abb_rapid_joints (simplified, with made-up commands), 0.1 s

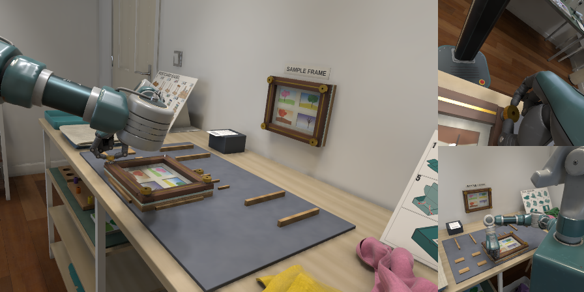R joints 63 49 -67 96 110 -96 -94, 434 -154 858, 0 0 -100, -76 65 0, 11, tips 17 28 107, 18 64 108, 6 44 65, -10 42 58, -22 41 53. Torso joints 642. Base. Camera -231 -837 1188, 86 43 -27, 47 -88 10
MoveAbsJ [63.1,49.5,-67.4,96.4,109.9,-96.5,-93.7], v10, fine, tool0;
g_MoveTo 11.4;
Set_thumb [17.3,27.8,106.6];
Set_index [18.0,64.2,107.9];
Set_middle [6.4,44.3,64.8];
Set_ring [-10.4,41.8,57.7];
Set_little [-21.8,41.2,52.6];
Set_torso [641.6];
Set_base [0.0,0.0,0.0];

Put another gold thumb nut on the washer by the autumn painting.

MoveAbsJ [62.2,51.0,-66.2,97.7,110.1,-94.7,-95.5], v60, fine, tool0;
g_MoveTo 8.1;
Set_thumb [17.5,29.1,104.9];
Set_index [18.6,60.1,106.3];
Set_middle [6.4,44.3,64.7];
Set_ring [-10.6,41.9,57.3];
Set_little [-21.4,41.2,52.7];
